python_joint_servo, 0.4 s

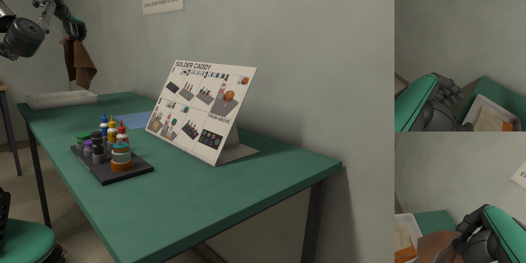R joints -10 41 12 135 35 -66 25, 439 -279 341, 32 14 -94, 95 -2 32, 0, tips 17 45 122, 22 58 125, 4 60 125, -13 55 122, -28 56 109. L joints 16 60 -39 110 60 -17 59, 485 141 262, 16 -81 -57, -99 -14 -7, 42, tips 15 -19 124, 21 -75 125, 4 -76 125, -12 -76 122, -28 -78 109. Torso joints 458. Base. Camera -794 -1180 334, 93 22 -30, 24 -97 0
right.servo_j([-0.176, 0.711, 0.203, 2.350, 0.602, -1.145, 0.443])
right.gripper.move(0.000)
right.move_thumb(0.017, 0.045, 0.122)
right.move_index(0.022, 0.058, 0.125)
right.move_middle(0.004, 0.060, 0.125)
right.move_ring(-0.013, 0.055, 0.122)
right.move_little(-0.028, 0.056, 0.109)
left.servo_j([0.276, 1.045, -0.680, 1.915, 1.050, -0.295, 1.036])
left.gripper.move(0.042)
left.move_thumb(0.015, -0.019, 0.124)
left.move_index(0.021, -0.075, 0.125)
left.move_middle(0.004, -0.076, 0.125)
left.move_ring(-0.012, -0.076, 0.122)
left.move_little(-0.028, -0.078, 0.109)
torso.move(0.458)
base.move(0.000, 0.000, 0.000)

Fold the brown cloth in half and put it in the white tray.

right.servo_j([-0.163, 0.725, 0.194, 2.338, 0.638, -1.132, 0.414])
right.move_thumb(0.019, 0.070, 0.108)
right.move_index(0.020, 0.041, 0.117)
right.move_middle(0.005, 0.051, 0.121)
left.servo_j([0.372, 1.003, -0.731, 1.894, 1.189, -0.414, 1.018])
left.gripper.move(0.044)
left.move_thumb(0.015, -0.018, 0.124)
left.move_index(0.021, -0.076, 0.125)
left.move_middle(0.004, -0.077, 0.125)
left.move_ring(-0.012, -0.077, 0.122)
left.move_little(-0.028, -0.079, 0.109)
